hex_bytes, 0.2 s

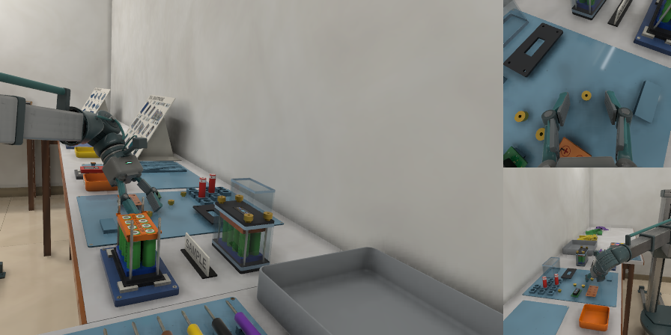R -220 264 759, 61 71 -36, -51 0 -86, 57. Base. Camera 1086, 2 19 98, 100 -9 0

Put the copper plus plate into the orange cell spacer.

8527D87387C477B843692800800800
